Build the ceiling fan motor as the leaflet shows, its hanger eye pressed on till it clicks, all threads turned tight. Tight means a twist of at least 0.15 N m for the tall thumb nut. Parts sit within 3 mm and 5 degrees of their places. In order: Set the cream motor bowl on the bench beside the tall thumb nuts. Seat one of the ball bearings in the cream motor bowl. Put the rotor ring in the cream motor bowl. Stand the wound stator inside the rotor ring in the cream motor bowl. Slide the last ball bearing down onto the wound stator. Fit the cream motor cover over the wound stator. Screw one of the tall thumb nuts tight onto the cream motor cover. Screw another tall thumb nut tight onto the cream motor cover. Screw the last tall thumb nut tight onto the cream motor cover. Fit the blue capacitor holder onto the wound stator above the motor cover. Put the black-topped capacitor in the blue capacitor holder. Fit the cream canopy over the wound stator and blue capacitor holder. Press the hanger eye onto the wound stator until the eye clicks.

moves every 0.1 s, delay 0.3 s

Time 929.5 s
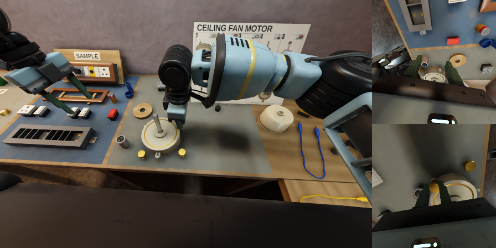C555 R491591316500600500477500403023e566534298 L415566318524597490539500592058e358532263

R499500501499557501500
R499500501499557501500e500498500
R499500501500557501500
R499499501500557501500
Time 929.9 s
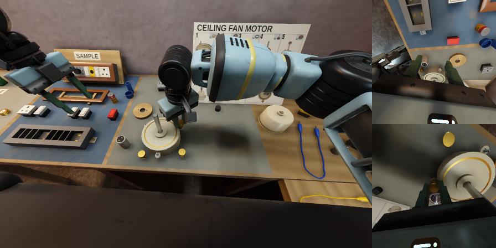C555 R491591316500600500412501452023e565534298 L415566318524597490539500592058e358532263

R499499501500556501500e500499500
R500499501500556501500
R500499501500557501500
R500499501500557501500e500496500
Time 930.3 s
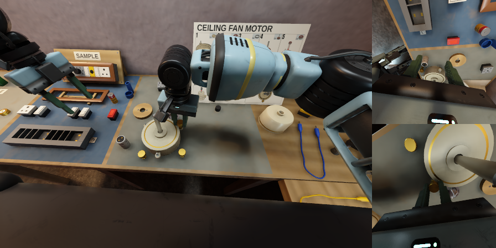C555 R491591316501600500405501533023e565534298 L415566318524597490539500592058e358532263

R500499501500553501500
R500499500500534500500
R500499500500513500500
hold
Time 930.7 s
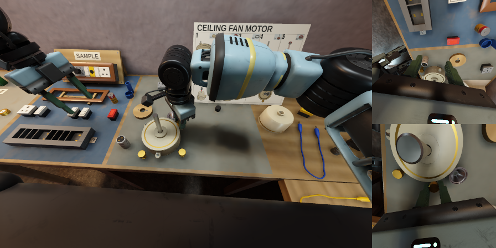C555 R491591316500600500460500592023e565533298 L415566318524597490539500592058e358532263

hold
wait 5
R501498500500498500510
R501498500500492500509
R500499500500474500500
